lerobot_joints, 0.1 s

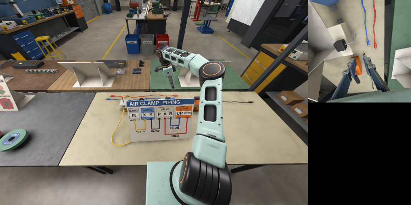R joints 22 71 73 63 -78 101 -55, 631 -14 199, -10 -35 -93, 99 -1 -10, 28. Torso joints 456. Base. Head 0 49. Camera -3 135 729, 66 0 -75, 0 -100 0
{"j1.pos": 22.3, "j2.pos": 70.6, "j3.pos": 72.6, "j4.pos": 63.2, "j5.pos": -77.7, "j6.pos": 100.9, "j7.pos": -54.7, "grip.pos": 20, "t1.pos": 455.6, "forward.pos": 0.0, "left.pos": 0.0, "turn_left.pos": 0.0, "pan.pos": 0.0, "tilt.pos": 48.8}

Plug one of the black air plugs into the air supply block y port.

{"j1.pos": 22.4, "j2.pos": 70.5, "j3.pos": 72.7, "j4.pos": 63.3, "j5.pos": -77.7, "j6.pos": 100.9, "j7.pos": -54.6, "grip.pos": 20, "t1.pos": 455.6, "forward.pos": 0.1, "left.pos": -25.6, "turn_left.pos": 0.0, "pan.pos": -0.1, "tilt.pos": 48.7}
